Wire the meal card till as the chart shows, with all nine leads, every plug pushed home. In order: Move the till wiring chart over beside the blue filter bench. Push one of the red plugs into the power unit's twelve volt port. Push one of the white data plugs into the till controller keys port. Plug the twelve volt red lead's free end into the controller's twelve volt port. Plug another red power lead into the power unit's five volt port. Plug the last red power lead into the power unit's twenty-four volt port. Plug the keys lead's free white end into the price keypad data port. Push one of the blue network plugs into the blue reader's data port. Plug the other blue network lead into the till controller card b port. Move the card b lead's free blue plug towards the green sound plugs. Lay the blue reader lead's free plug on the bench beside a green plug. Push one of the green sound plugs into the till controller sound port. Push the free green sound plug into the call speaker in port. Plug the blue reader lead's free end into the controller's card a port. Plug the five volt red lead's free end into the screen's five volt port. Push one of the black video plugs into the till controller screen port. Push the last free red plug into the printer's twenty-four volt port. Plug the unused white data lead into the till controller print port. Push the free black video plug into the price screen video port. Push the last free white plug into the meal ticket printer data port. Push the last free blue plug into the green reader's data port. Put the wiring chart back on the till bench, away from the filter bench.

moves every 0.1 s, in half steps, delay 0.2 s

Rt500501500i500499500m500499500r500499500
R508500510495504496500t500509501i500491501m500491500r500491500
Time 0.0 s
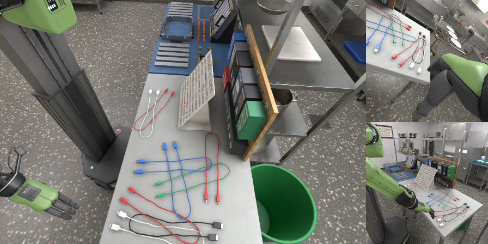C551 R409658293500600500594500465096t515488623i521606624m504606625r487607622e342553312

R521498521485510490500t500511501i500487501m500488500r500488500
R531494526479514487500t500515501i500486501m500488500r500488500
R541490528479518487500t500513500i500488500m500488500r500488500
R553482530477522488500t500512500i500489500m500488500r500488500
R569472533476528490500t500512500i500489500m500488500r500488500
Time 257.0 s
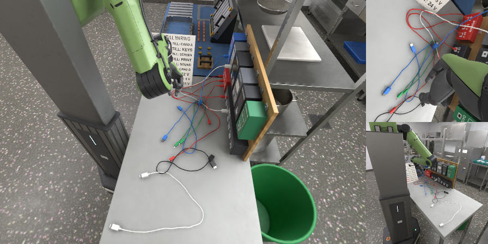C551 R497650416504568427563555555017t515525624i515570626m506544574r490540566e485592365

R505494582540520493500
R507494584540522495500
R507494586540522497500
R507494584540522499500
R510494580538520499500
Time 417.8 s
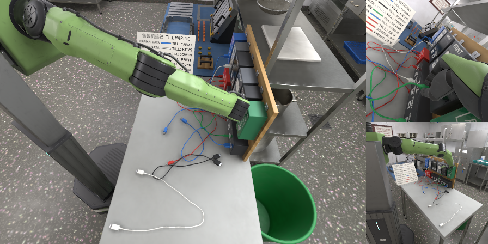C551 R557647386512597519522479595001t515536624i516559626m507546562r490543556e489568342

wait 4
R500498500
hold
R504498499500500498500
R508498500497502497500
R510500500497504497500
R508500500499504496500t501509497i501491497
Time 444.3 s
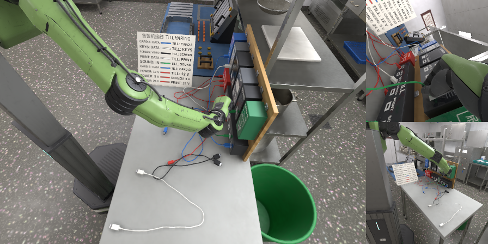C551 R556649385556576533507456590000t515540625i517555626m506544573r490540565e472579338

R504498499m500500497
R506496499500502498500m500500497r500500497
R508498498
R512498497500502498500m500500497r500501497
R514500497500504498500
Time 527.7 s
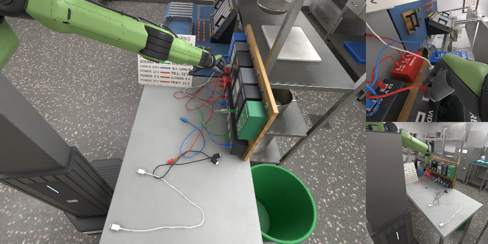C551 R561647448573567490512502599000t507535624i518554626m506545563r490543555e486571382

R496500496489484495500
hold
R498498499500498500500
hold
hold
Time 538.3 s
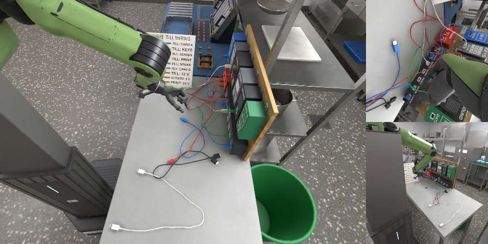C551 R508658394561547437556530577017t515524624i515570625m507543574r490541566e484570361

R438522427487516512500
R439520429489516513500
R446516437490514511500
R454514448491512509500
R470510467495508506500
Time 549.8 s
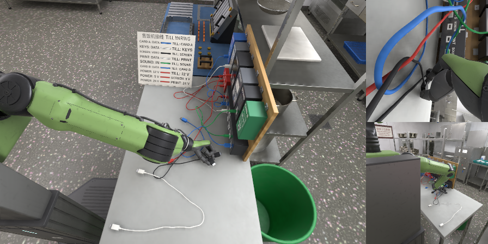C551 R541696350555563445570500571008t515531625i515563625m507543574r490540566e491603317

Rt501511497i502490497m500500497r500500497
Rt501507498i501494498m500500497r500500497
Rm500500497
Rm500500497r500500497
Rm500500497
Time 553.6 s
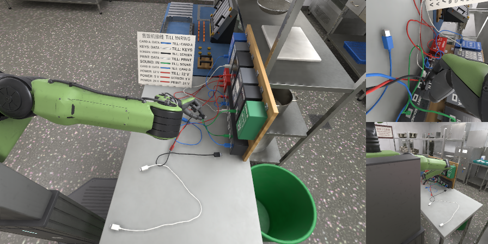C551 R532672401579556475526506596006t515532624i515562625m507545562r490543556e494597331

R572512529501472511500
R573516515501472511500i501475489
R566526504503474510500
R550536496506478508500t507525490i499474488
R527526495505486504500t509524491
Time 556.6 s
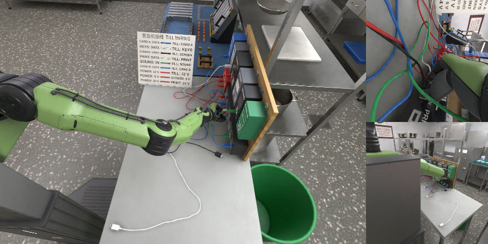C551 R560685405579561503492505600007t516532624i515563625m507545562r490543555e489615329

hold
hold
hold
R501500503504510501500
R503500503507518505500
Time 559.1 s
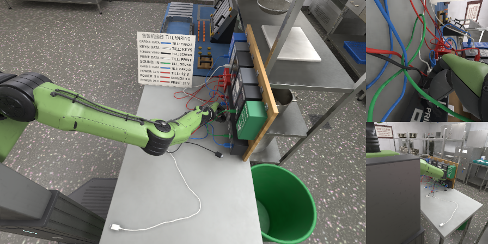C551 R561685405578562498502501600006t520532624i515562625m507545562r490543555e488617330

Rt499525491i504477491
Rt499526490i505475490
hold
R503500497
R504500495
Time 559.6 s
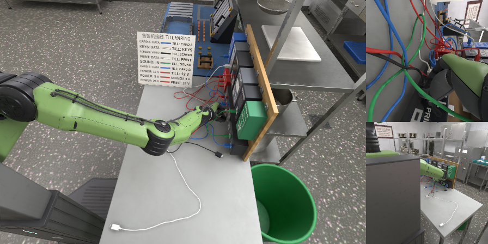C551 R561685405578562498502501600006t520533624i515562625m507545562r490543555e488617330

Rt498525490
R506502496
R508502496
hold
hold
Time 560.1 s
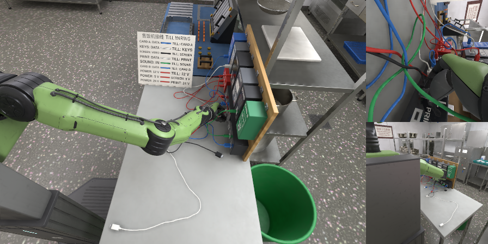C551 R561685405578562498502500600005t519533624i515562625m507545562r490543555e488617330

R503502497t497524490i505474489
R498500499
R497500501
R495500502
hold
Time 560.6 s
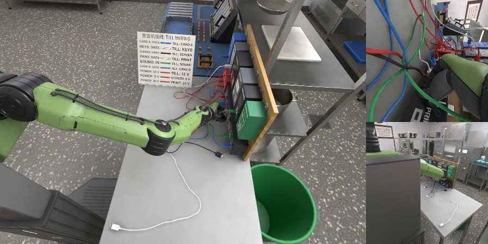C551 R561685405578562498502501600006t516533624i515562625m507545562r490543555e488616330

Rt500522492i504477491
Rt500514496i503484495
Rt500511497i502488496
hold
hold
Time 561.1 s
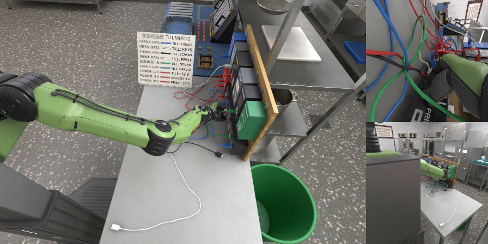C551 R561685405578562498502501600007t514531624i516562625m507545562r490543555e488616330

R499498502
hold
hold
hold
R498500499500500500500
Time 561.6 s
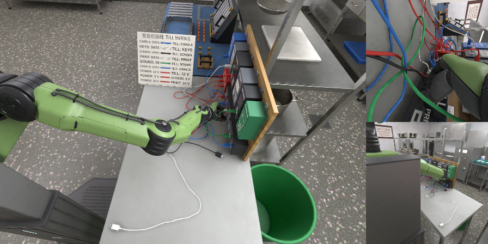C551 R561685406578562498502501600007t514531624i516562625m507545562r490543555e488616330

R496502499
R497502497
Rt503513497i502489497
R501500498500500500500
R503500499
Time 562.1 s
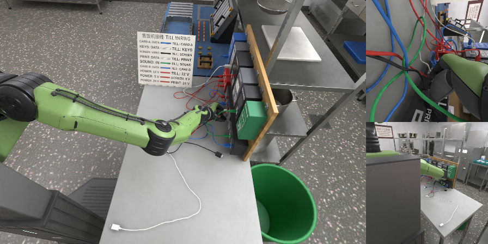C551 R560685405578563498502501600007t513531624i515562625m507545562r490543555e488616330

R504500499
hold
R504500499
hold
R504500499500500500500t501513496i501487496
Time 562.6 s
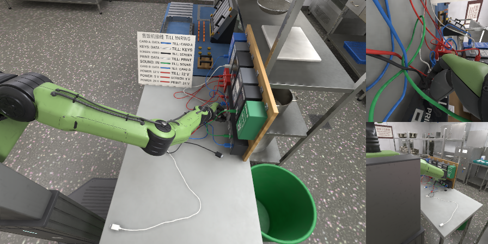C551 R561685405578563498502501600007t515532625i516562625m507545562r490543555e488617330

Rt502516495i502484495
Rt502519493i503482493
Rt502522492i503480492
Rt503525490i504476490
Rt503527489i504475489
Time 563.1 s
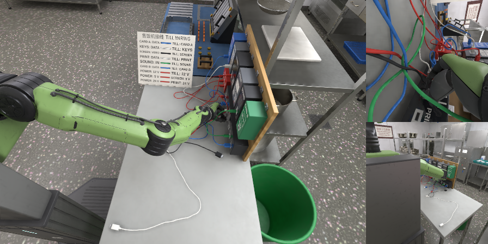C551 R561685405578563498502501600006t515532624i516562625m507545562r490543555e488617330

R503502499
R503502499
R504500499
Rt506525490
R506500500
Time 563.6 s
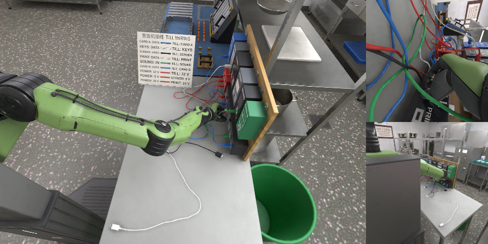C551 R561685405578563498502501600005t513533624i520562625m507545562r490543555e488617330

hold
hold
R500500500t507524491i500477490
R495500502t506522492i499479491
R493500502t507520493i497480492
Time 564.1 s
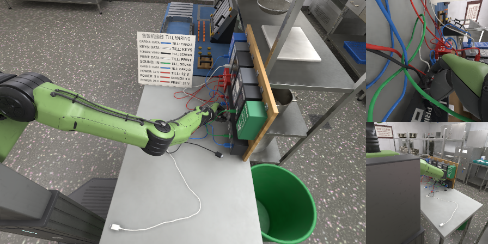C551 R561685405578562498502501600005t514533624i522561625m507545562r490543555e488617330

Rt507513496i495487495
Rt503508498i500494498
Rt499508498
R502500501t497508498r500500501
R504500499m500500501
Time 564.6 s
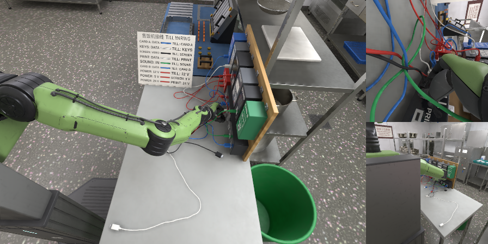C551 R560685405578563498502501600007t520531624i515562625m507545562r490543555e488616330

R505500498t499508498
R507500498
R508502496501500498500t500509497i501492498
R510502497t500511497i501490498
Rt500512496i502489497
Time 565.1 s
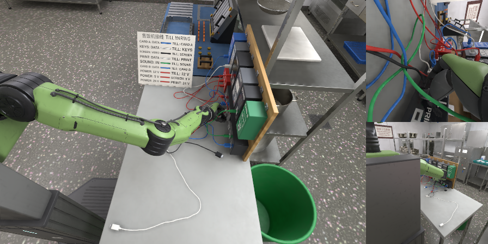C551 R561685405578562498502501600007t517531624i515563625m507545563r490543556e488617330

Rt499513496i502487496
Rt499514496i502485495
Rt499515496i502484495m500501499
hold
hold
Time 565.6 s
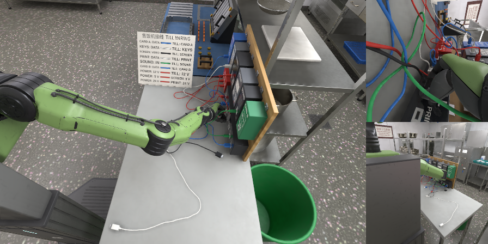C551 R562685405578562499501501600006t517532624i515563625m507545563r490543556e488617330

Rt500515495
hold
hold
hold
hold
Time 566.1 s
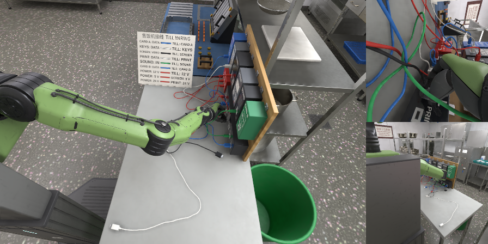C551 R562685405578562499501501600007t517532624i515562625m507546562r490543556e488617330

hold
hold
Rt499515495
hold
hold
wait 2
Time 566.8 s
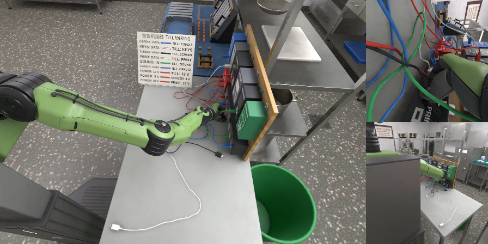C551 R562685405578562499501501600007t516532624i515562625m507546562r490543556e488617330

hold
hold
hold
hold
hold
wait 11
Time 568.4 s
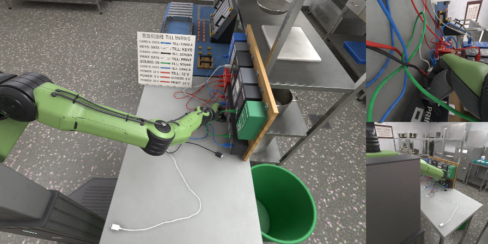C551 R562685405578562499501500600007t515532624i515562625m507546562r490543556e488617330

hold
hold
hold
Rt499515495
hold
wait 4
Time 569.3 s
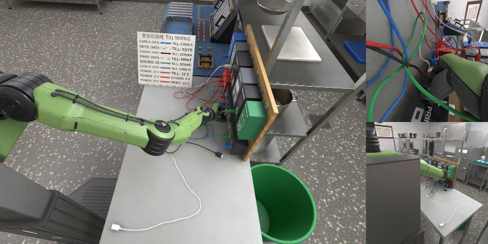C551 R562685405578562499502501600007t514532624i515562625m507546562r490543556e488617330

hold
hold
Rt502515496i503484495
hold
hold
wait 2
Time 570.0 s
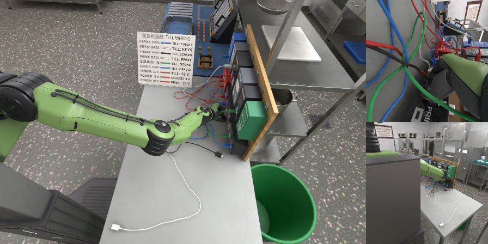C551 R562685405578562499502501600007t514531624i516562625m507546562r490543556e488617330

hold
hold
Rt503516495i502486495
hold
hold
hold
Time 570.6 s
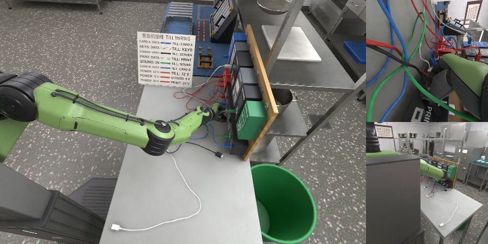C551 R562685405578562499501501600007t514531624i517562625m507546562r490543556e488617330

hold
hold
hold
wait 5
Rt503516495i501486495
hold
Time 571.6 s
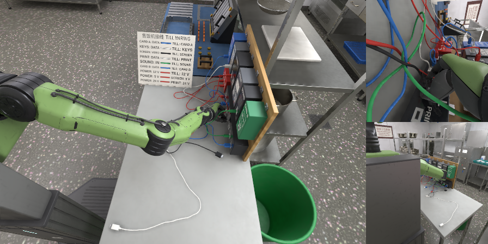C551 R562685405578562499501501600007t515532624i517562625m507546562r490543556e488617330

hold
hold
hold
hold
hold
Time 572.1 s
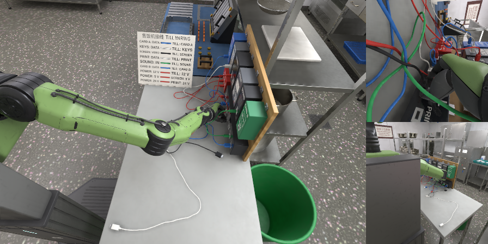C551 R562685405578562499502501600007t516531625i516562625m507546562r490543556e488617330

hold
hold
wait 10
Rt500516495
hold
hold
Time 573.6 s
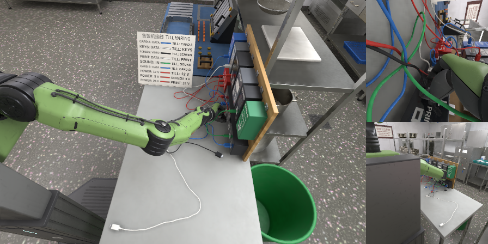C551 R562685405578562498502501600007t516531625i516562625m507546562r490543556e488617330

hold
hold
hold
hold
hold
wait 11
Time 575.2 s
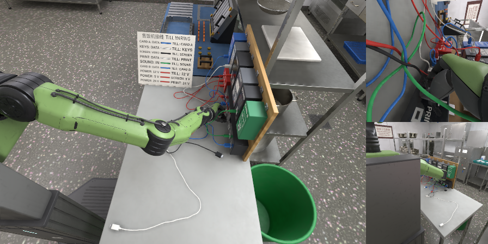C551 R562685405578562498502501600007t516531624i516562625m507546562r490543556e488617330

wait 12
Rt500516495
hold
hold
hold
hold
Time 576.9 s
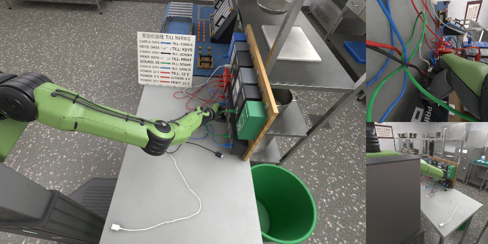C551 R562685405578562499502501600007t515532624i516562625m507546562r490543556e488617330

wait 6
R502500501t502519493i503483494
R504500501t502520493i503482494
R506500500
hold
R504502499
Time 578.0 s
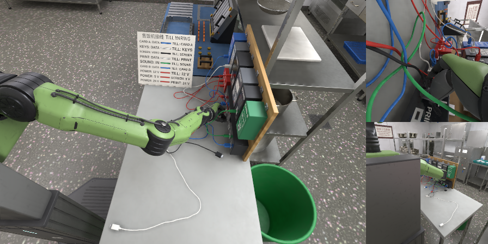C551 R562685405578562499502500600007t515532624i517562625m507546562r490543556e488618330

R504502499
R504500499500500500500
hold
hold
hold
